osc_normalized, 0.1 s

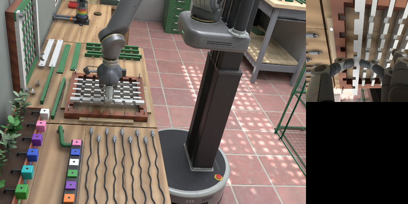R 482 297 840, -1 -6 -100, 0 -100 6, 12, tips 0 -20 158, 30 106 171, 0 16 160, -30 106 171. Base. Camera 512 1468 1600, -16 -83 -54, -99 10 13

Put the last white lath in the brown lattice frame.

[0.000, 0.014, -0.017, 0.000, 0.000, 0.000, 1.00, 0.000, 0.000, 0.000, 0.000, 0.000, 0.000, 0.000, 0.000, 0.000, 0.000, 0.000, 0.000, 0.000, 0.000, 0.000]
